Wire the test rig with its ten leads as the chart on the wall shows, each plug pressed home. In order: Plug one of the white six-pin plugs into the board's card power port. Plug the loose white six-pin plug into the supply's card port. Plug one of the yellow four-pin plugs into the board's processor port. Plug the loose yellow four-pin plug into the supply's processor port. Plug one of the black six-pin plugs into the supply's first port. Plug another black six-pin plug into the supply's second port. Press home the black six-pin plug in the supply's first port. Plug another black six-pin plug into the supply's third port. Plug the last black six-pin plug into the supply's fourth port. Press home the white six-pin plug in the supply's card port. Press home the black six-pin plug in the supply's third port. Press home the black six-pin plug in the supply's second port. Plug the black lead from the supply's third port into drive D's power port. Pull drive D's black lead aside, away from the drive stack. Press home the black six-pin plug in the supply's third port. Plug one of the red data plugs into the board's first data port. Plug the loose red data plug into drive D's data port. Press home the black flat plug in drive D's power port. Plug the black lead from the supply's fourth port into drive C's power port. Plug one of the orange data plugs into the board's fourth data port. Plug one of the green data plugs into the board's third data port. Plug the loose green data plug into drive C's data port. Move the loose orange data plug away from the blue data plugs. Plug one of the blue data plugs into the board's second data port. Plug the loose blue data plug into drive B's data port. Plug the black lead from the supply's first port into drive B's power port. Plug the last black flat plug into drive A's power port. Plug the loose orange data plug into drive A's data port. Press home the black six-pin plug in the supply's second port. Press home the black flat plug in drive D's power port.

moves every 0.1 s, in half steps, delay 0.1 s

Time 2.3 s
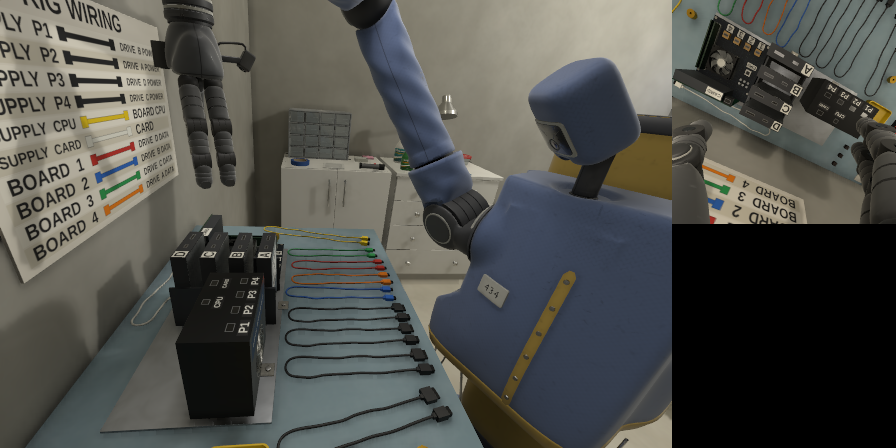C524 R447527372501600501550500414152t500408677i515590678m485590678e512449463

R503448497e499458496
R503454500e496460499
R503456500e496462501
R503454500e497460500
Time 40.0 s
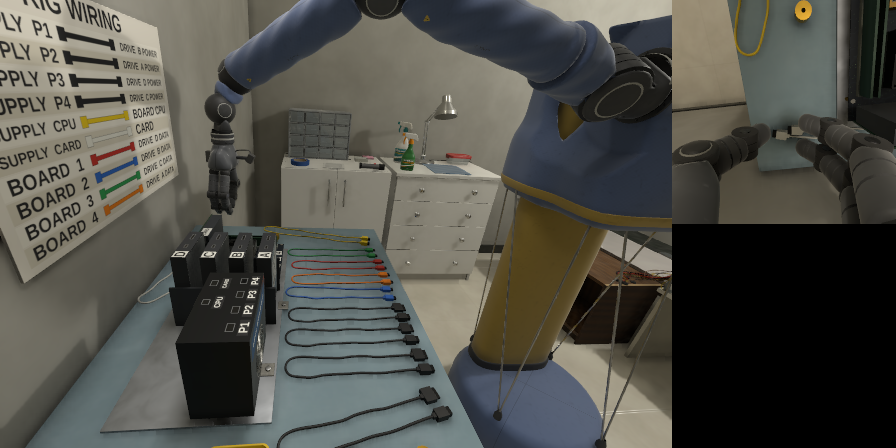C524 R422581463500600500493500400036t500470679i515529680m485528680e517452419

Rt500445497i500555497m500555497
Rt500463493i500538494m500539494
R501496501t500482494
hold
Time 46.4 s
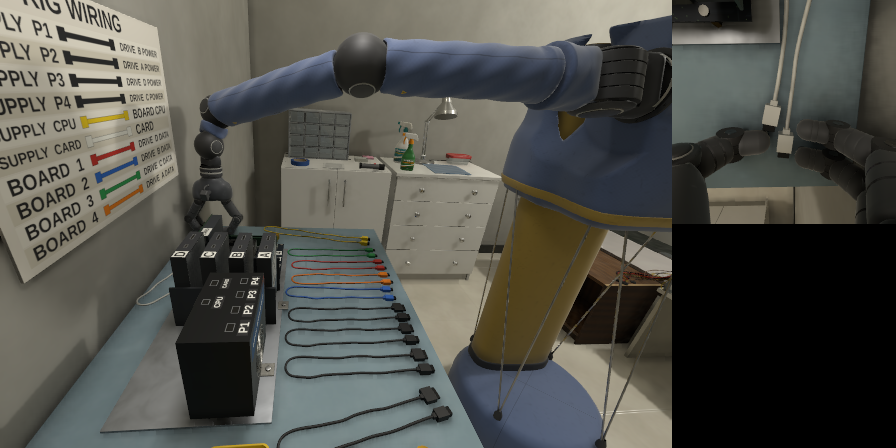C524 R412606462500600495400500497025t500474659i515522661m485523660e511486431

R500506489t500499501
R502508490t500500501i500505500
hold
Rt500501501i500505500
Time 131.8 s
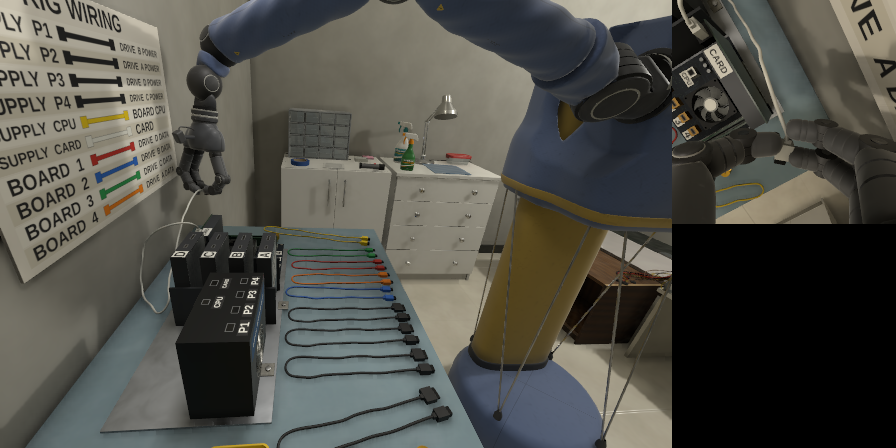C524 R416564439493599489413499549004t500487657i515511659m485515660e520448409

R513436442491534508500
R518436427491532511500
R521440418490528513500e547440443
R522446411490526515500e552444438
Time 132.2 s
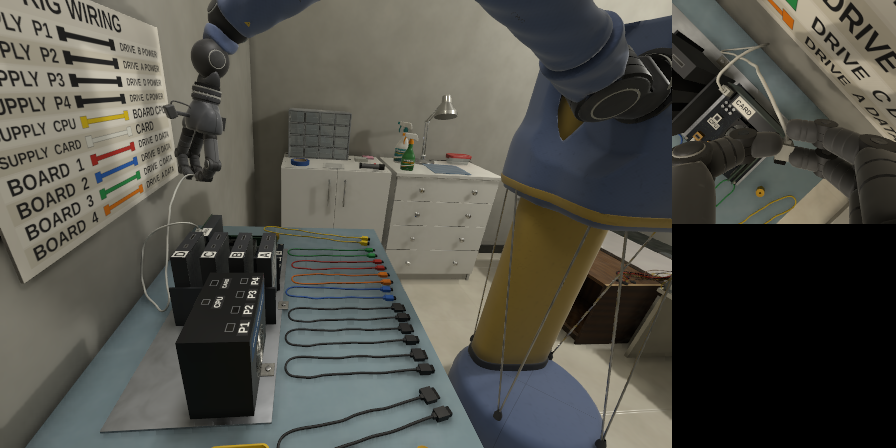C524 R418552425482597486428497569004t500487657i515511659m485515660e529434397

R524454410490526518500e557452433
R527464407490524521500e562460426
R529472404488522522500e565468423
R531482403490520527500e569478419
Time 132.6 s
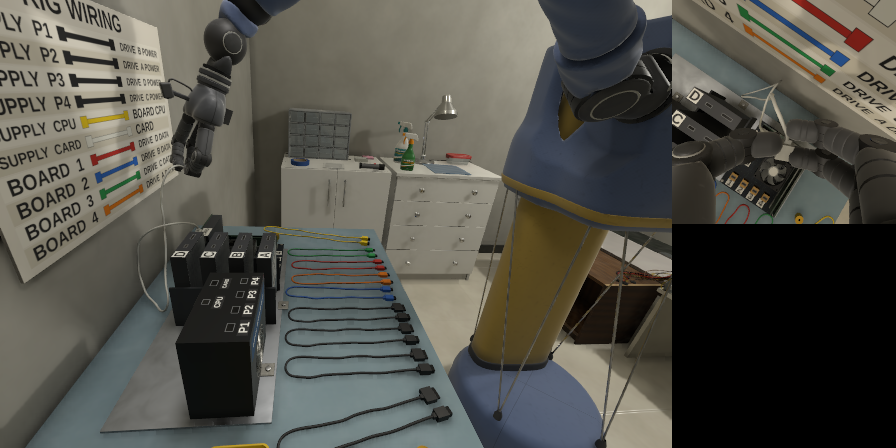C524 R423543405466592483443494582004t500487657i515511659m485515660e544420381

R532490401491518528500e572488416
R534496400491518531500e573498412
R535502401491518531500e575510410
R535504401494516531500e578522408
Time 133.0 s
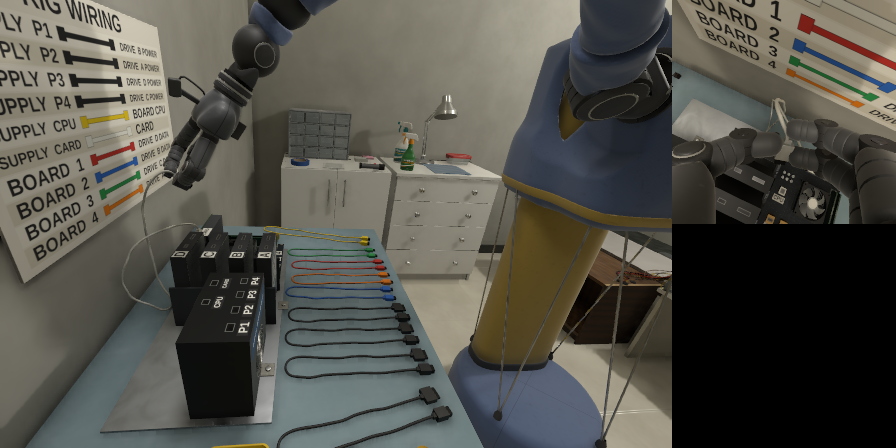C524 R429542383444581482457490589004t500487657i515511659m485515660e561415362

R534506403495516532500e582534406
R537506406497516534500e587544403
R542510411497516534500e587560403
R546514421498516535500e587572406
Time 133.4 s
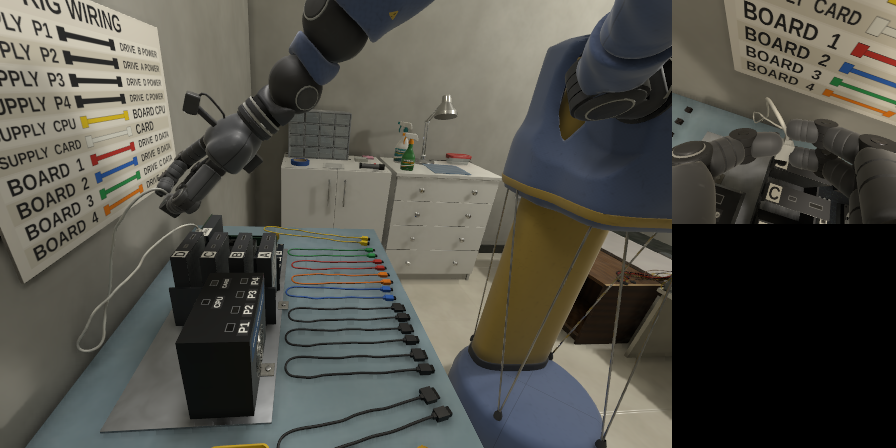C524 R436544362425565487470484594004t500487657i515511659m485515660e581419342

R550520437498516535500
R557526453500514537500
R563530464501512538500e582622418
R568534475502510540500e579634426
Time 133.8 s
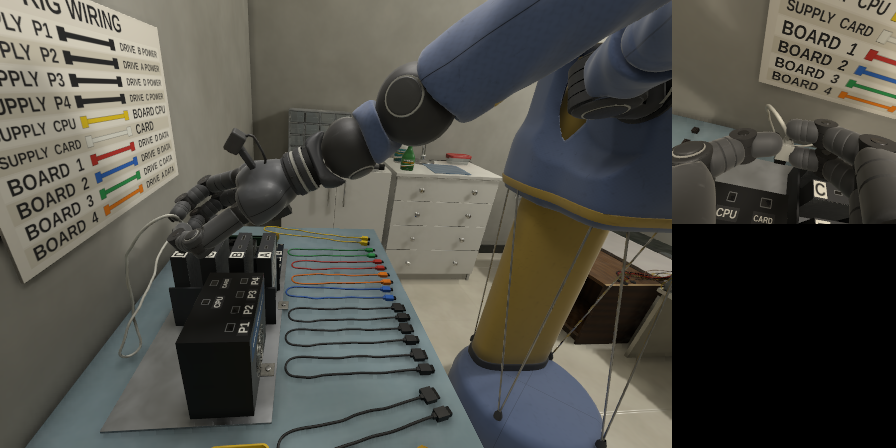C524 R447548349410544495484479597004t500487657i515511659m485515660e601434324

R571538484504510538500e574648436
R565542492504510538500e571664444
R552542499505510537500e556666460
R513534513504508527500e531654478
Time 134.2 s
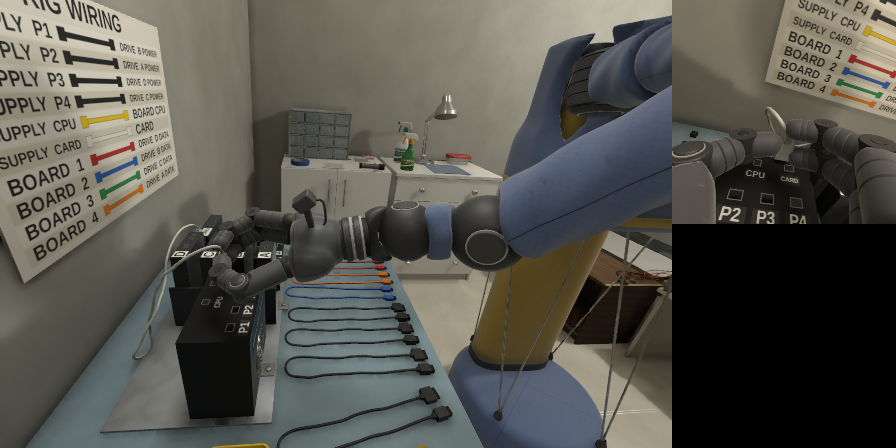C524 R461556345402519502497474597003t500487657i515510659m485515660e618461310

R473524527501504516500
R452514531
R453508526e467554507
R473502518500502503500e479540504
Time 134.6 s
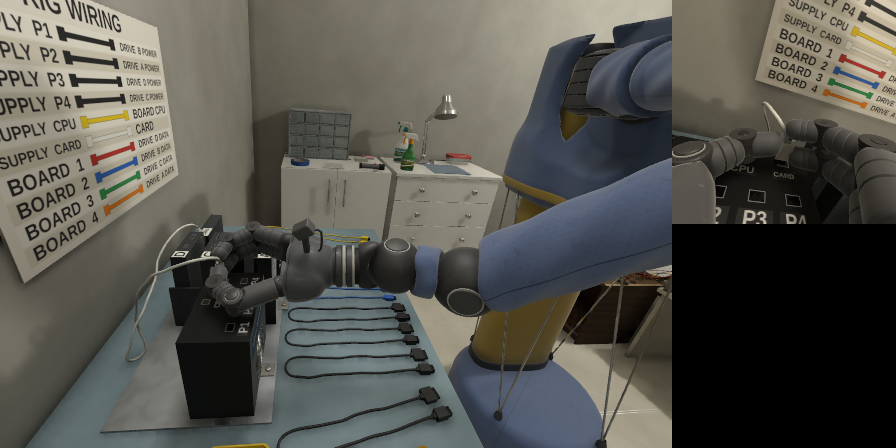C524 R455562349401510504502473596003t500487657i515510659m485515660e619483307

Re489518503
R503494503500500500500
hold
R500498503
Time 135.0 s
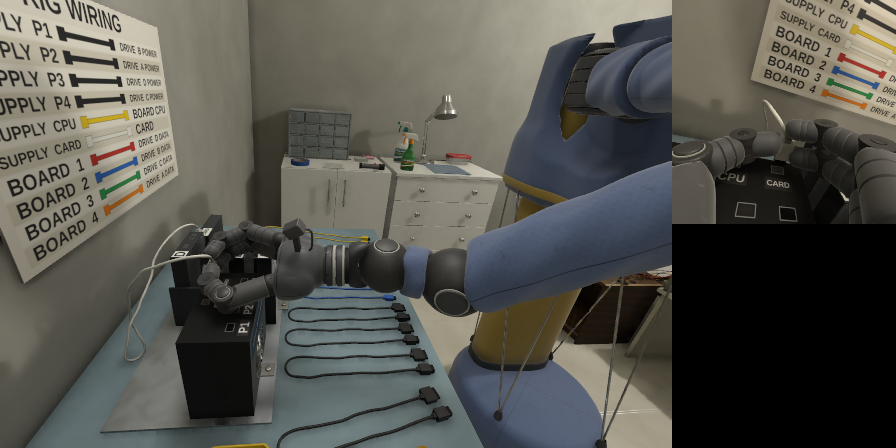C524 R453562351401509505502473596003t500487657i515510659m485515660e618486308

hold
hold
hold
hold
hold
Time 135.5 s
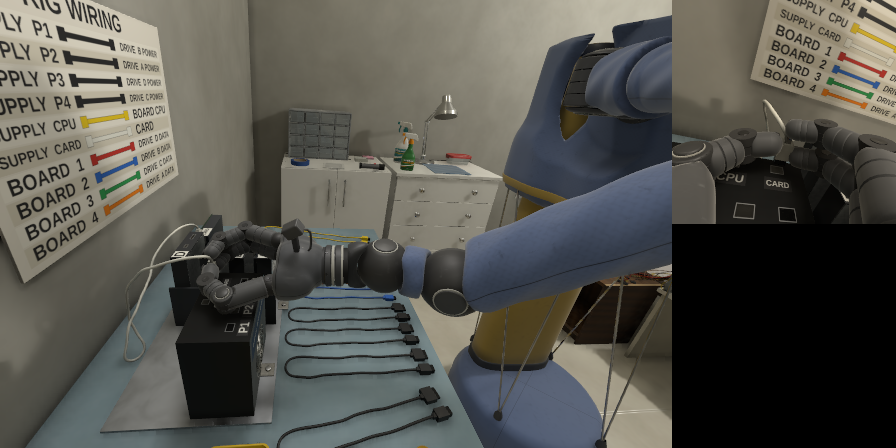C524 R453562351401509505502473596003t500487657i515510659m485515660e618487308

hold
R503502503501498504500e506542500
R506508503503498509500e518570499
R506506503501498507500
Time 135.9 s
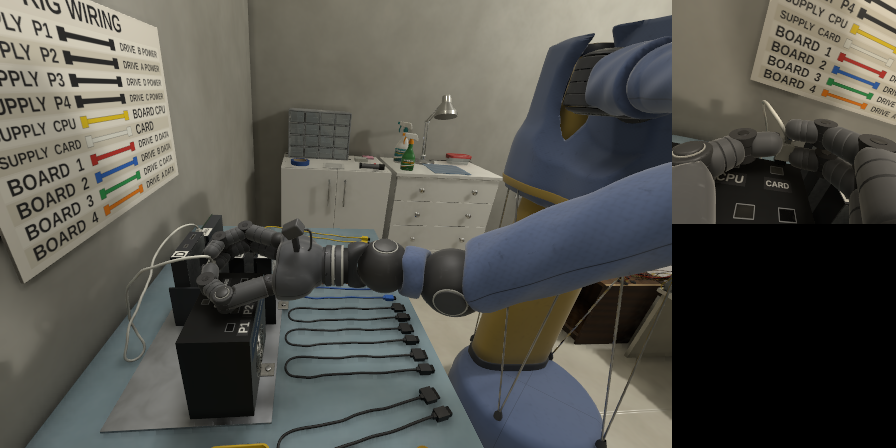C524 R453562351400508504502472596003t500487657i515510659m485515660e618489308

hold
R501494504500500503500
hold
hold
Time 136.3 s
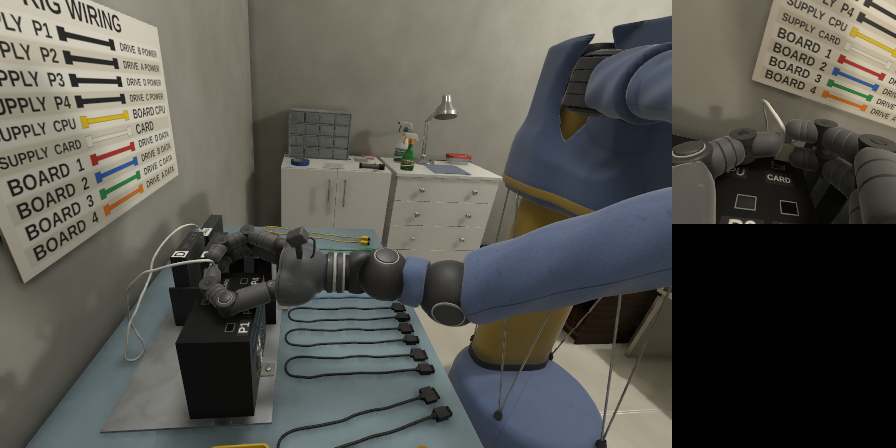C524 R453563351400505504502472596003t500487657i515510659m485515660e620496308

hold
hold
hold
R501496504
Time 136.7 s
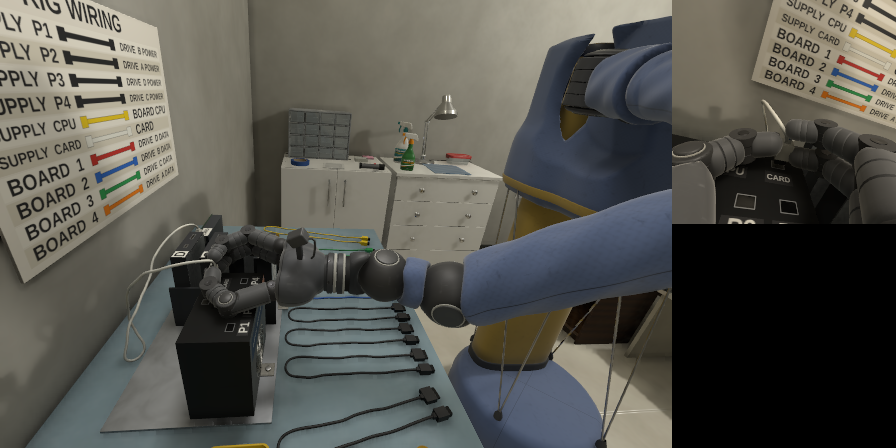C524 R453563351400504504502472596003t500487657i515510659m485515660e621496308

hold
hold
hold
hold
hold
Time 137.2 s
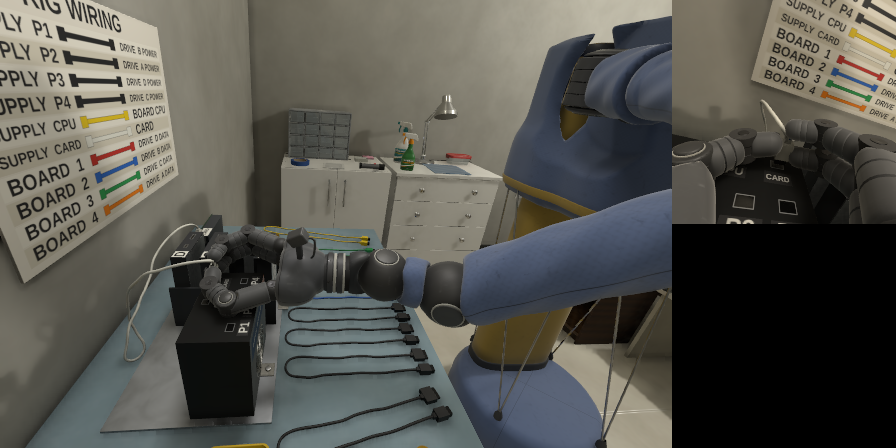C524 R453563351400504504502472596003t500487657i515510659m485515660e620496308

hold
hold
hold
hold
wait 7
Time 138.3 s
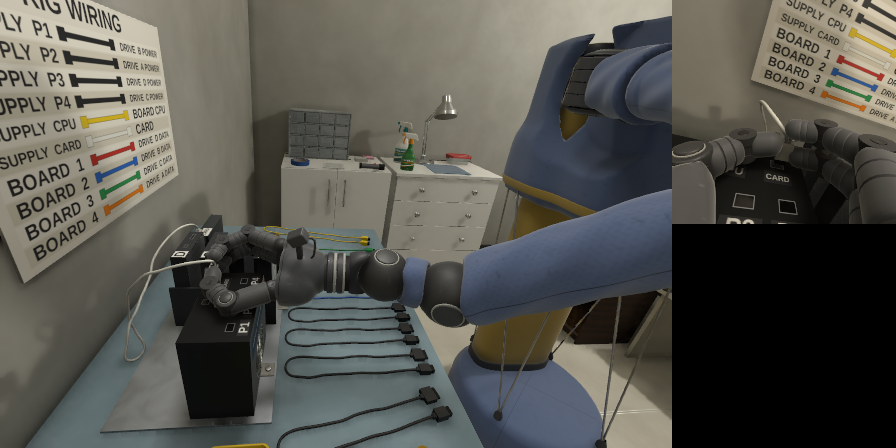C524 R453563351400504504502472596003t500487657i515510659m485515660e620496308

hold
hold
hold
hold
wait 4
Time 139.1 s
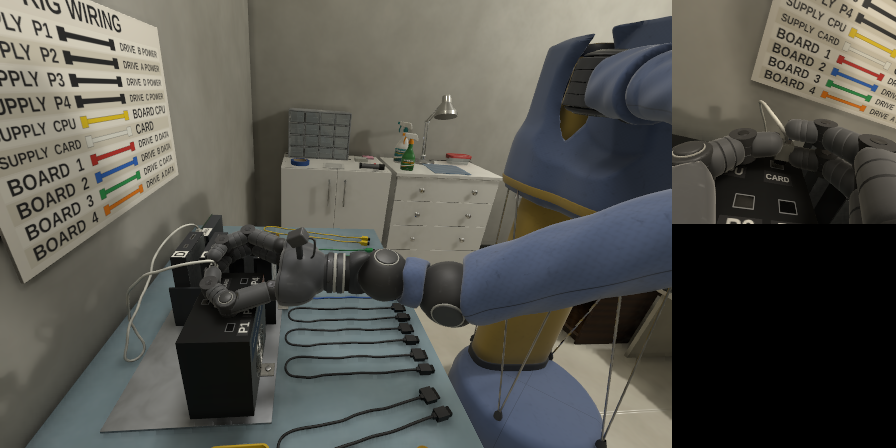C524 R453563351400504504502472596003t500487657i515510659m485515660e620496308

hold
hold
hold
hold
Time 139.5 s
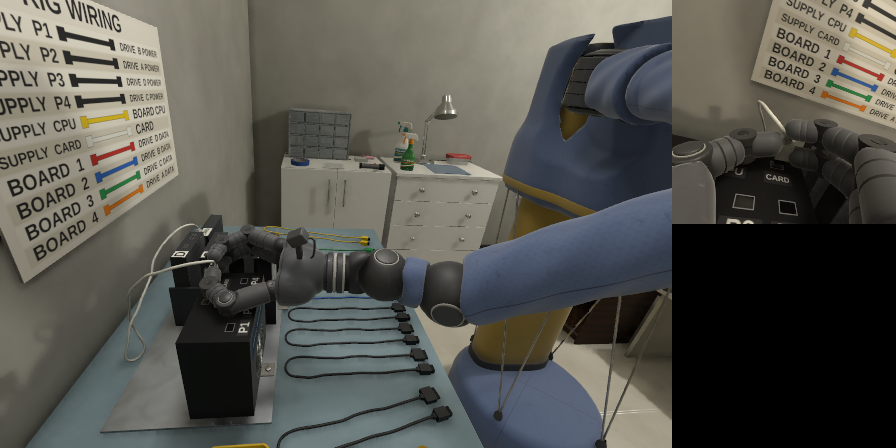C524 R453563351400504504502472596003t500487657i515510659m485515660e620496308

R501500501499498499500
R501502501499494499500
R501502501
hold
R503504503
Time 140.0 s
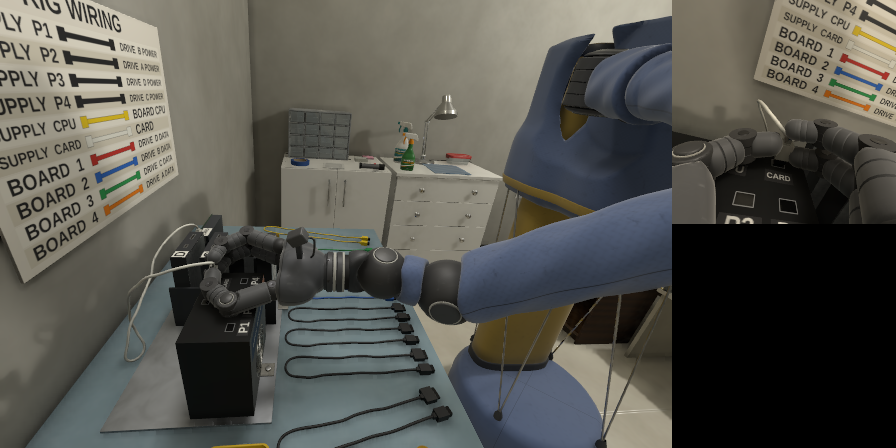C524 R453564351400505501500472596003t500487657i515510659m485515660e620497308

hold
R501506501
R501508501501500501500
hold
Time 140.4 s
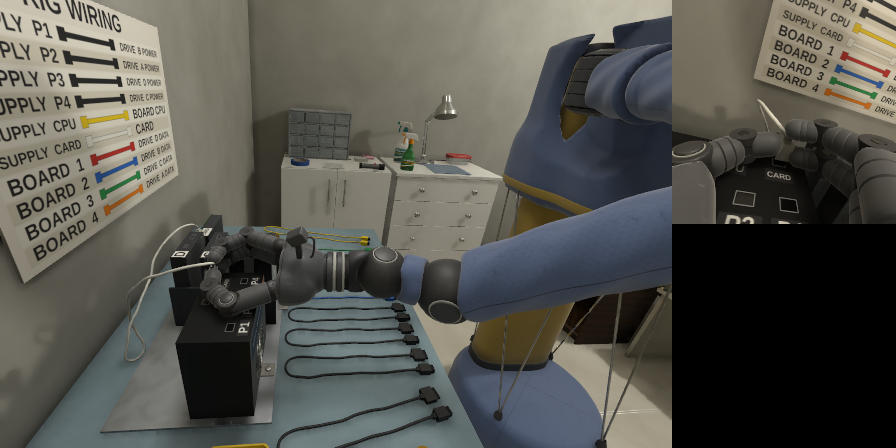C524 R453564351400506501499473596003t500487657i515510659m485515660e620496308

hold
hold
R503506500
R504506499
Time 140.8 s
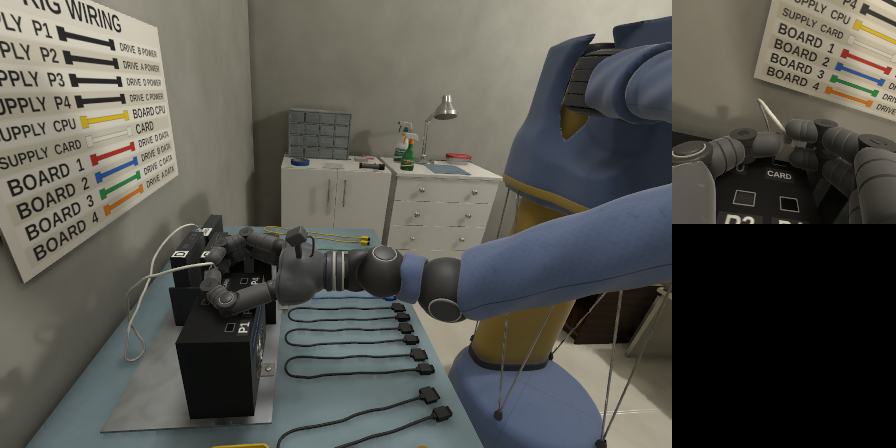C524 R453565351400507501499475597003t500487657i515510659m485515660e619496308

R504506501
R504508501
hold
R503508500
hold
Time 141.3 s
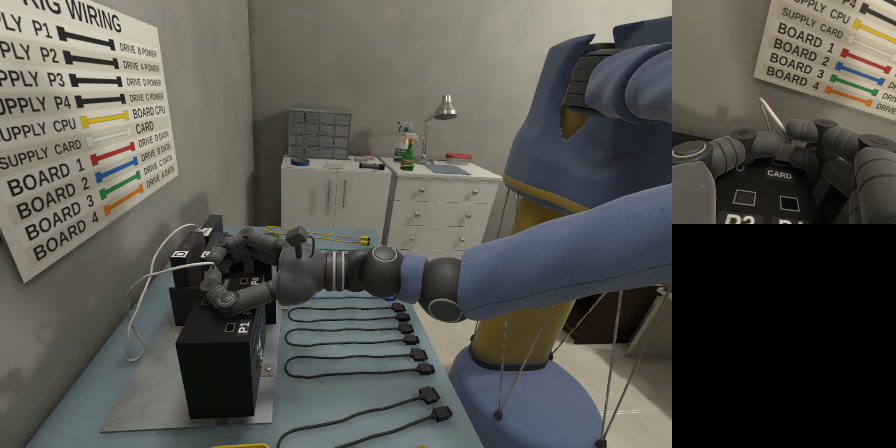C524 R453565351400507501499475597003t500487657i515510659m485515660e619496308

hold
R503502500
R503498500
R503492500
R503488500
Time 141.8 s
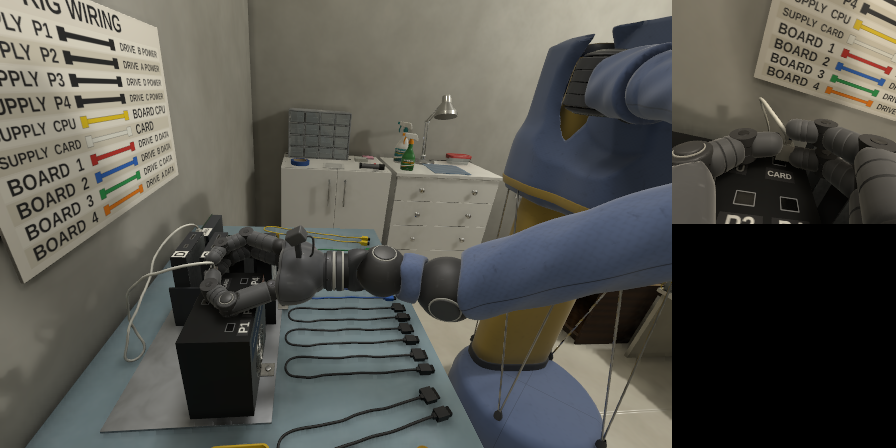C524 R453565351400507501499474597003t500487657i515510659m485515660e620496308

hold
Rt500509496i500491496
Rt500508496i500492496m500489495
hold
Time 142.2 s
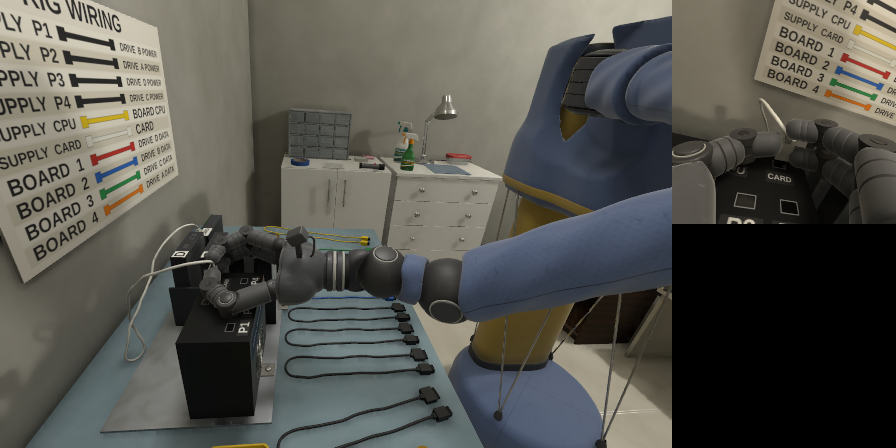C524 R453564351400506501499473596004t500487657i515511660m485515660e621497308

Rt500509495i500491495
hold
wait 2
R503494503499498499500t500510495m500488495e486494503
R504494504496494496500i500490494m500487494e486488503
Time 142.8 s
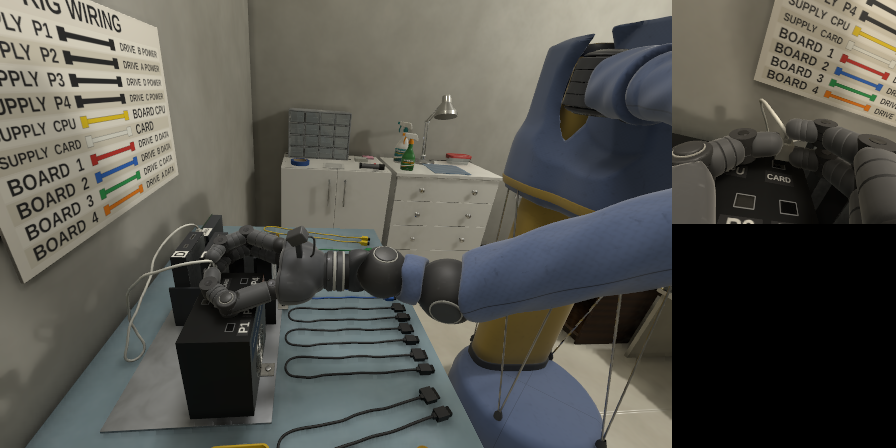C524 R453564351400505501500473596004t500487657i515510660m485515660e621497308

Rt500510494
Rt500511494
hold
hold
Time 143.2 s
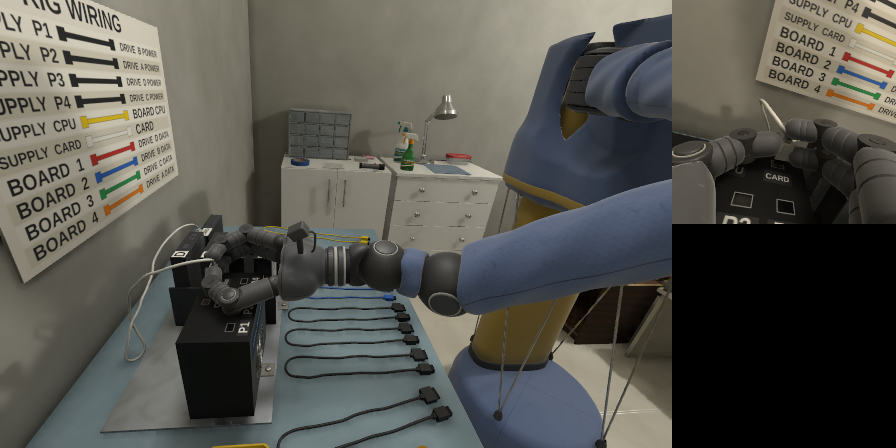C524 R453563351400507498497474597003t500487657i515510660m485515660e620495308

R501498501499504501500
R501500501500506503500
R503502500
hold
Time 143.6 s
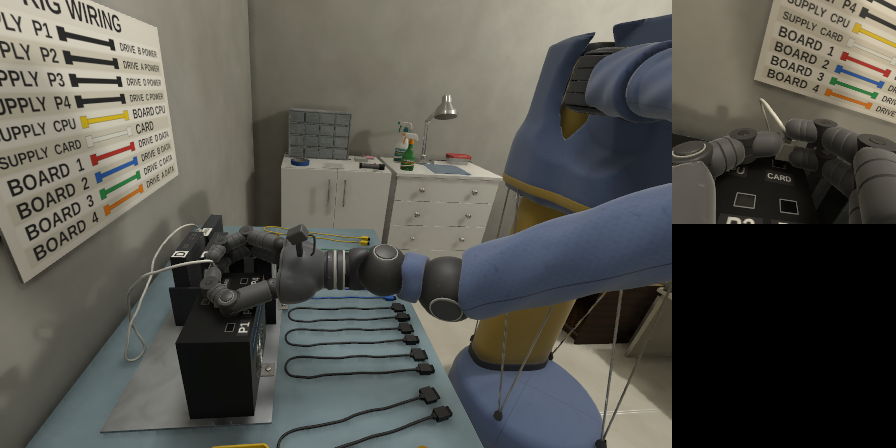C524 R453564351400506501499474597003t500487657i515510660m485515660e620495308

R503500503
R501502504
R501504504
hold
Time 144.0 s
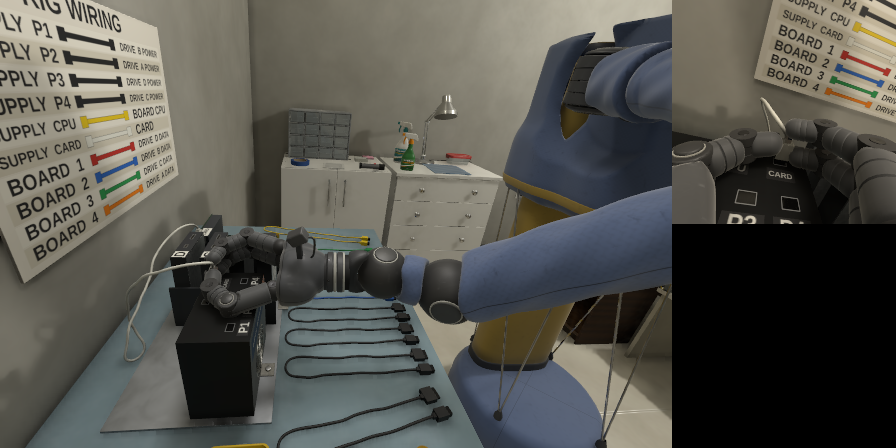C524 R453565351400506501499475597003t500487657i515510660m485515660e620496308

R503504503501500501500
hold
hold
hold
R504504501
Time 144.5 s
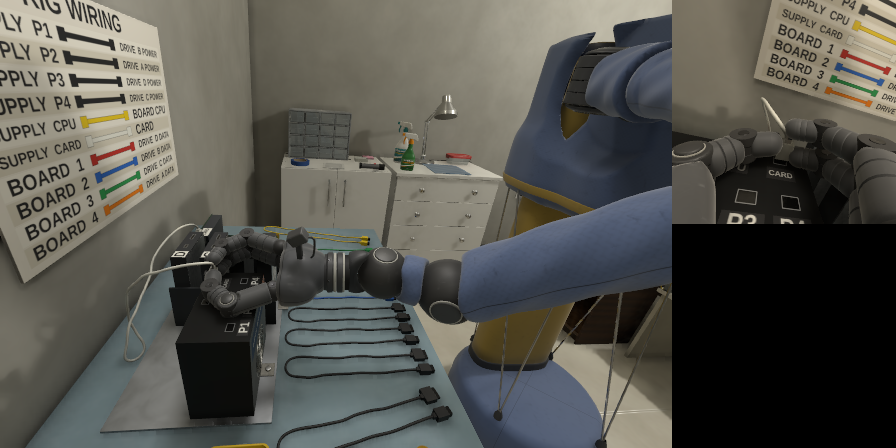C524 R453565351400506501499475597003t500487657i515510660m485515660e620496308

hold
R503504503
R503506503
hold
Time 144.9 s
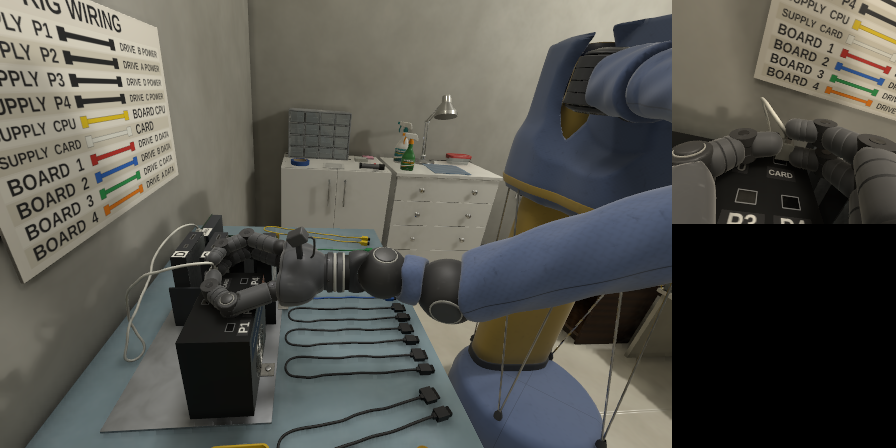C524 R453565351400506501499475597003t500487657i515510660m485515660e620496308

hold
R501500501
R501496501
R503492503
R503488503
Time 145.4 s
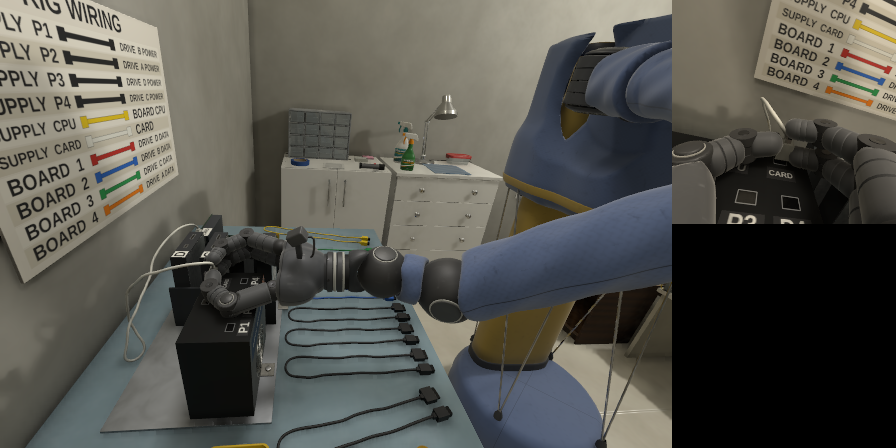C524 R453565351400507501499475597003t500487657i515510660m485515660e620496308

hold
hold
hold
hold
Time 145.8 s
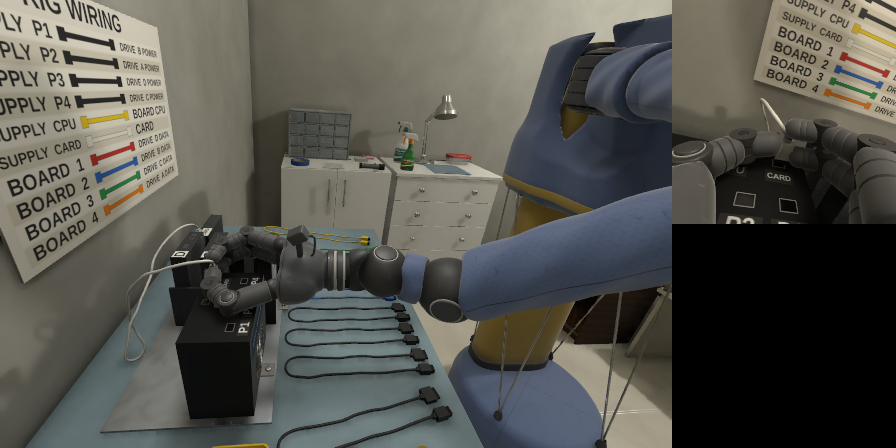C524 R453564351400506501500474597003t500487657i515510660m485515660e620496308

hold
R499496501497502497500
R499496501496502496500
R500494503497502497500
hold
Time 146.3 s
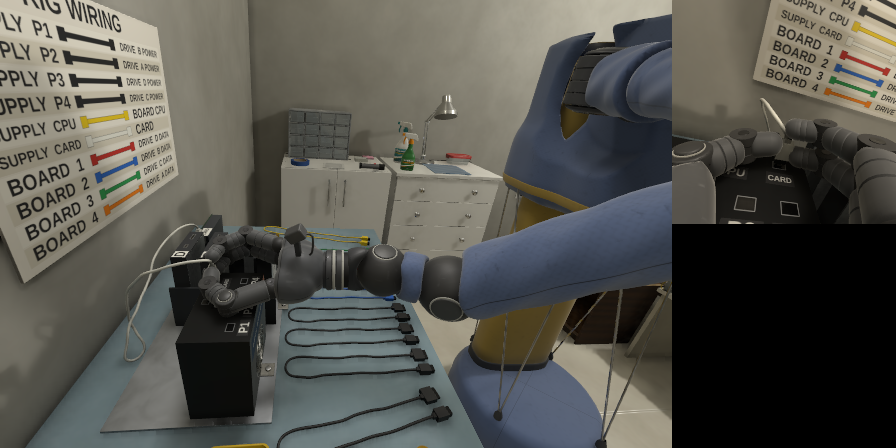C524 R453564351400507502500475597003t500487657i515510660m485515660e620494308

R501496501499500499500
hold
hold
R501500504e489504503
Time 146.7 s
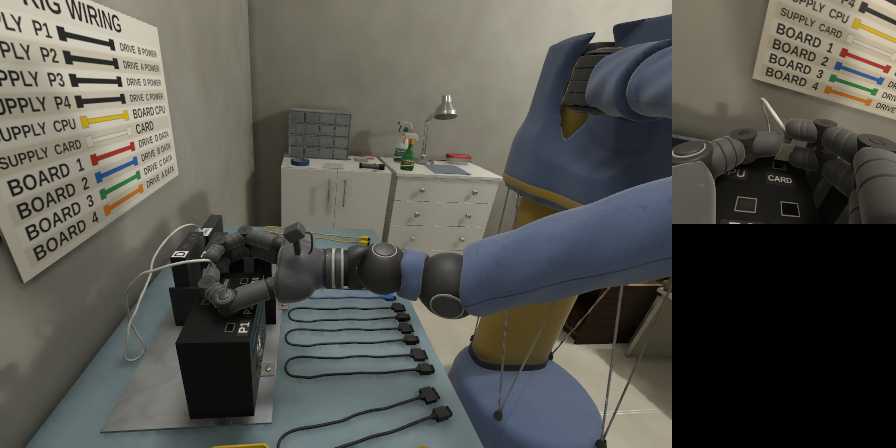C524 R453564351400508502500476597003t500487657i515510660m485515660e620493308

R501502504
R503502503501498501500
R504502501
R503502503
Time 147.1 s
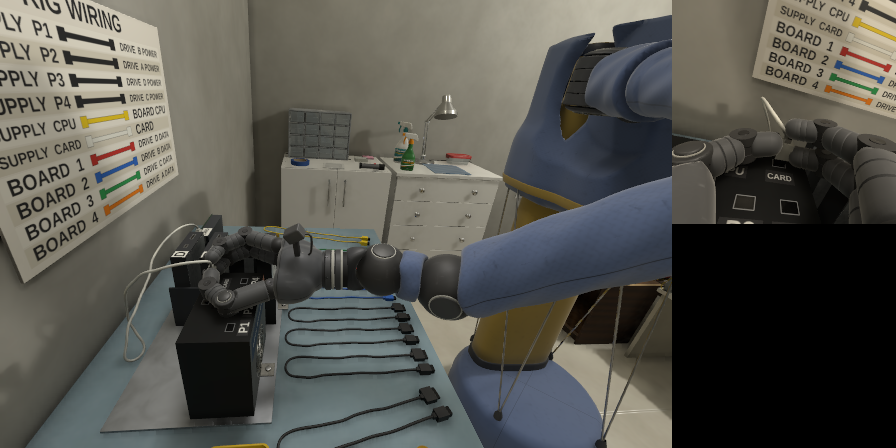C524 R453565351400508502500476597003t500487657i515510660m485515660e619493308

R500504503
hold
R500506503
hold
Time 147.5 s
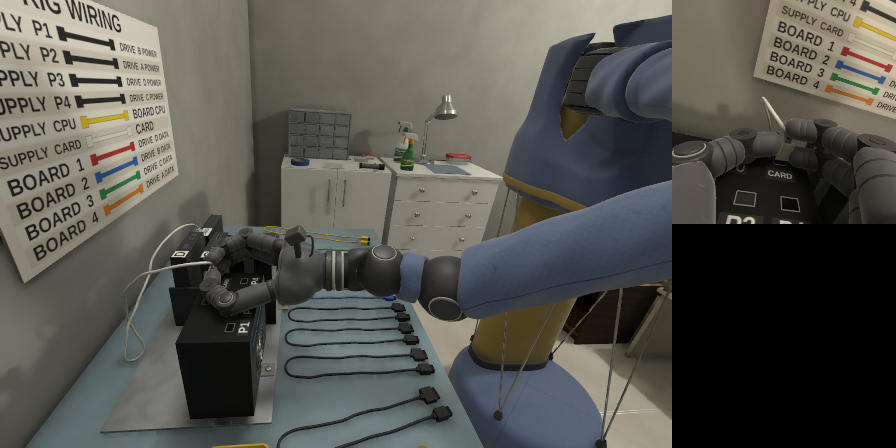C524 R453565351400508501499476597003t500487657i515510660m485515660e619494308

hold
R501506501
hold
R503506503
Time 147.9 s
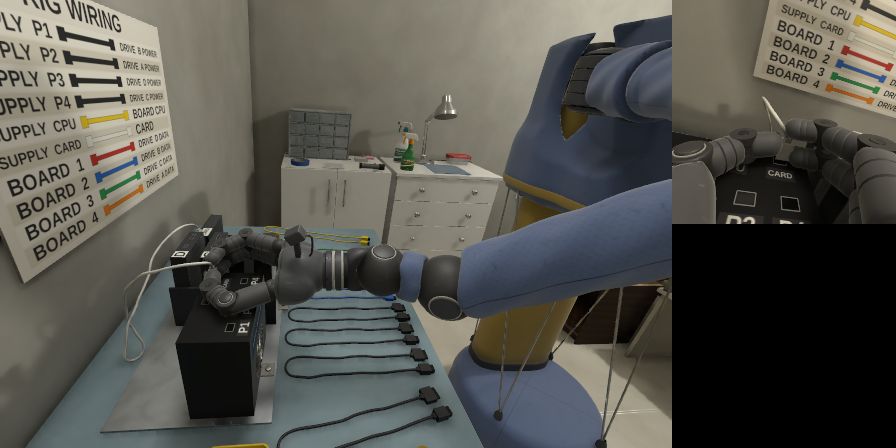C524 R453565351400508501499476597003t500487657i515510660m485516660e619494308

hold
hold
R501508501
hold
hold
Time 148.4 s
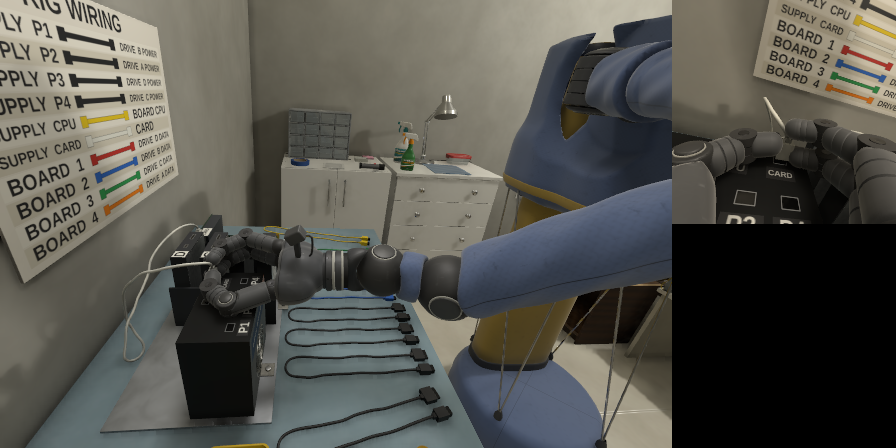C524 R453565351400508501499476597003t500487657i515510660m485516660e619494308

hold
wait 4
R500502503
R500498503
R501492501
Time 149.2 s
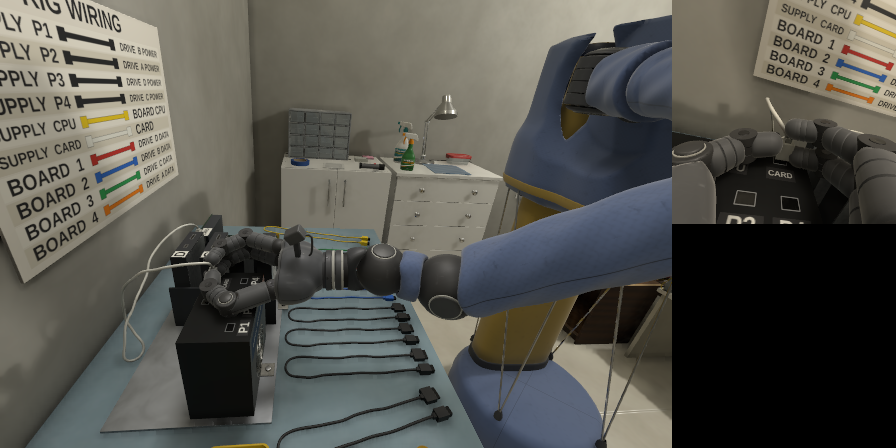C524 R453565351400509501499476597003t500487657i515510660m485516660e619494308

R501488501
hold
hold
hold
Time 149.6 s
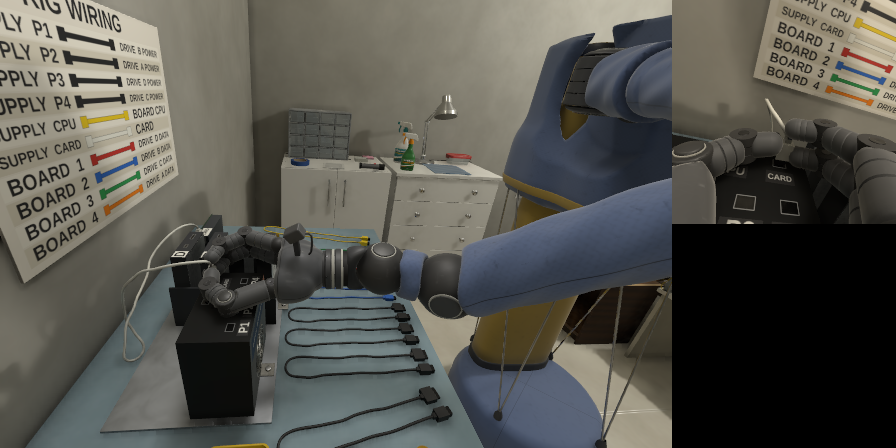C524 R453564351400508501499475597003t500487657i515510660m485515660e619494308

hold
R501496504499506499500e493488501
R501496507497512497500e487478501
hold
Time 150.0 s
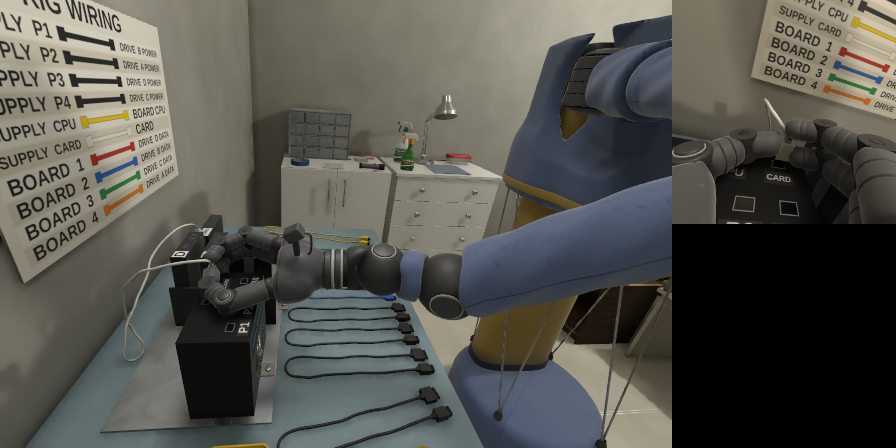C524 R453564351400509504502476597003t500487657i515510660m485515660e619493308

R503496503500504500500
hold
hold
R503500500501498499500
